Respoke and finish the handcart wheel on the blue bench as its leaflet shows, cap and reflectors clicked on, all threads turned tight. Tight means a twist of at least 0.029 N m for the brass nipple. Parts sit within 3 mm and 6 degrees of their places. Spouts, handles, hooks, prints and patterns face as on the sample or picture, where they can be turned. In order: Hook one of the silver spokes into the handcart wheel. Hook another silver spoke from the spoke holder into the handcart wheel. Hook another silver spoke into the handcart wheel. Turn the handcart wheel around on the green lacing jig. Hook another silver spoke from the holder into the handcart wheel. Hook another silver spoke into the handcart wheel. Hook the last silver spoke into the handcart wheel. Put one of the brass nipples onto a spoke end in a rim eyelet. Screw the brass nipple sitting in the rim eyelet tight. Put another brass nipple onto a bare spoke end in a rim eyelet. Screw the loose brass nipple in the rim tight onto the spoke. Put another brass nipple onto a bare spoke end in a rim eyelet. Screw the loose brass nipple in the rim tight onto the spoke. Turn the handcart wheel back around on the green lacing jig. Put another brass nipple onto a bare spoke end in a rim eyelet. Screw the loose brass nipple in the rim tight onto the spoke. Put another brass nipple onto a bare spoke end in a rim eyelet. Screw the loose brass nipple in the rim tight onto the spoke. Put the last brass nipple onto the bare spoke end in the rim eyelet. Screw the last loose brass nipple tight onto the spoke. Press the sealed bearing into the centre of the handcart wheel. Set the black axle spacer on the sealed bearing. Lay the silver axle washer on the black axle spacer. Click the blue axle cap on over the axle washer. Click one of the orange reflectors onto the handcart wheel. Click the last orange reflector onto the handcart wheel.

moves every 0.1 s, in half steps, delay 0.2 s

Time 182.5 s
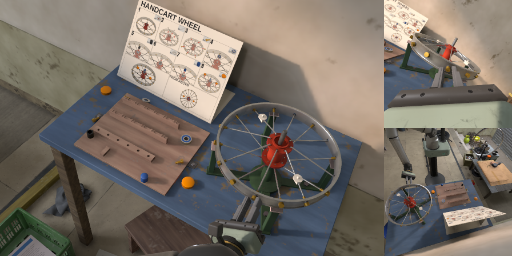C549 R560703369545500589569437465019e520618289

R500500500457500410500
R500502500456500412500
R500500500459500417500
R502500501464500427500e492494529
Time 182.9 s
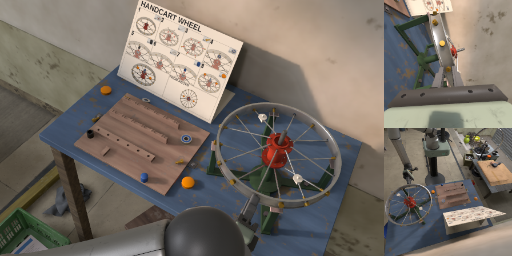C549 R560703369545500589511401494019e518616300

R503500503472500443500
R502500504480502461500
R500500503491500480500
hold
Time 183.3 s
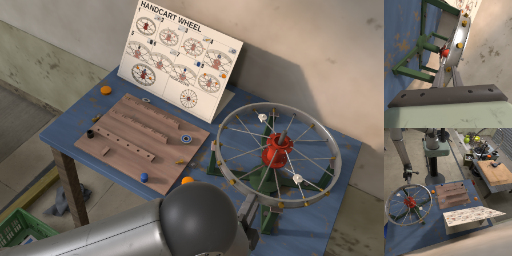C549 R560703369545500589458412522019e517615307

hold
hold
R500500500500500500491
hold
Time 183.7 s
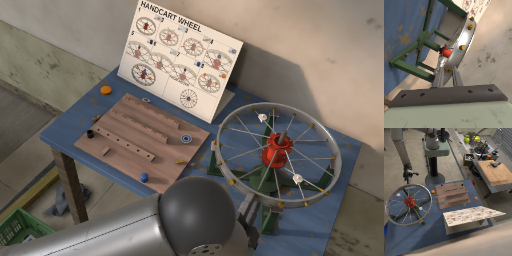C549 R560703370545500589450417525019e516615308

hold
hold
R500502500502502504500
R500502500511502522500
R500502500520500542500
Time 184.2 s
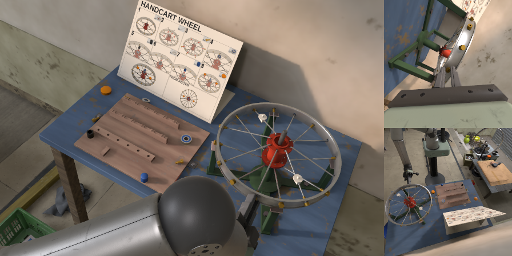C549 R560703370545500589450417525012e516615308

R500502500529500565500
R500502500538500583500
R500502500541500588500
R500502500543500590500
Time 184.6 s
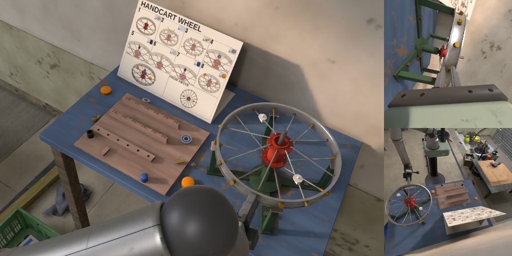C549 R560703370546500589477403511012e517615304

R502502501543500590500
R502502501543500587500
R502502501543500587500e509514451
R502502501543500590500
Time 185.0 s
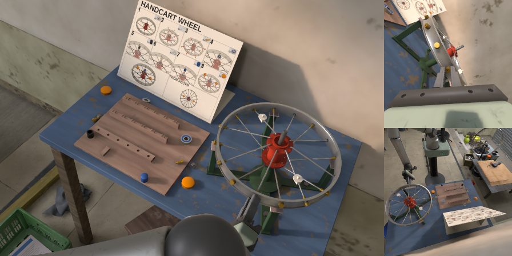C549 R560703370545500589543412478012e519617295

R500502500543500590500
R500502500543500590500
R500502500541500588500
R500502500540500587500
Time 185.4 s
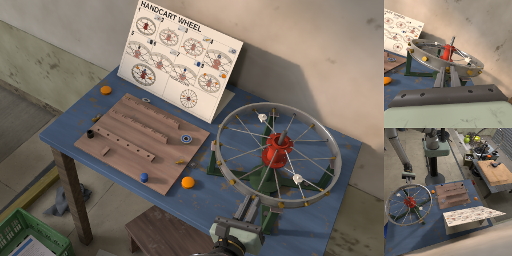C549 R560703370545500589585469457012e521620284

R500500500538502580500e503522456
R500500500532502568500
R500500500526500550500
R500500500517500532500
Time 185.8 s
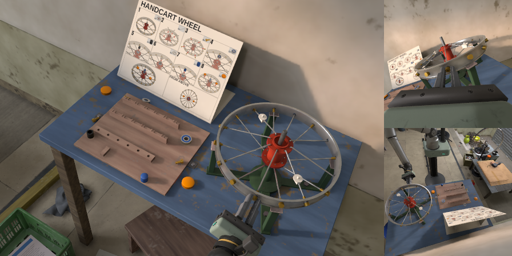C549 R560703370545500589582539458012e521624275

R502500501509500518500
hold
hold
R503500500509502520500
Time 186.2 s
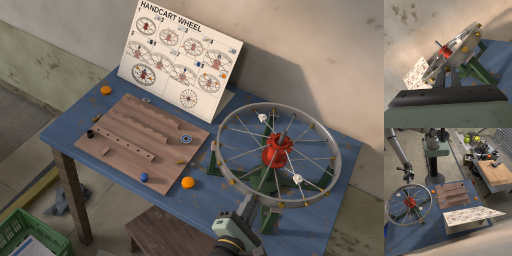C549 R560703370545500589568565466012e522627271

R503500500520502545500
R502500501529500563500
R502502501536500573500
R502500501539500579500
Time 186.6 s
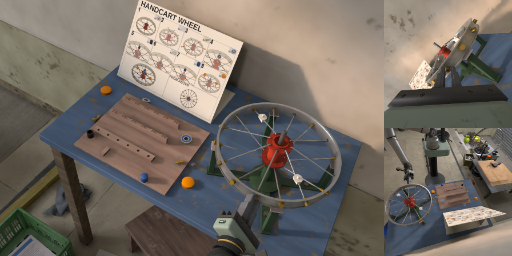C549 R560703370545500589556578471013e521628269

R503500500538500580500
R503500500534502575500e496536461
R503502500531502567500
R502502501525500552500
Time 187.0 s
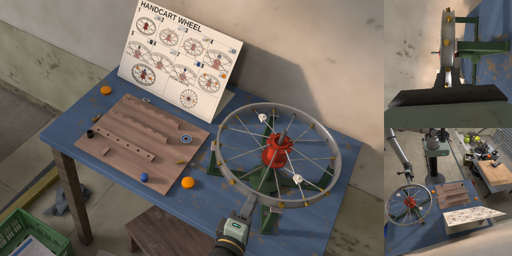C549 R560703370545500589503600499013e521634261

R503502500516500534500
R503502500507500516500
hold
hold
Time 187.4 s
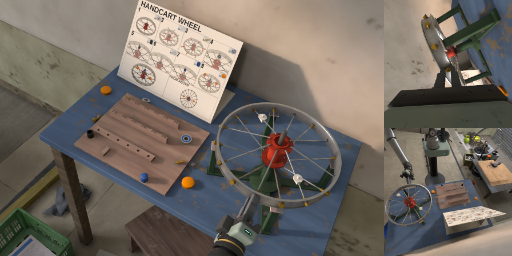C549 R560703370545500589465592518012e520640254

R503502500504500514500
R503502500511500527500
R502502501514502530500
R502502501513502529500
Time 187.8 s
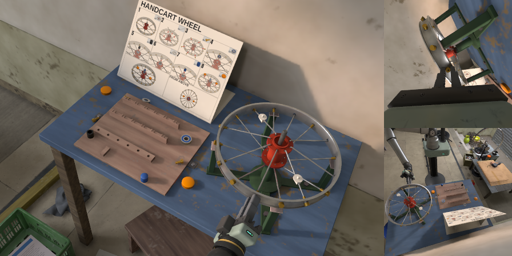C549 R560703370545500589459589521012e520640254

R500502500509500518500
hold
hold
R499500502499500502507
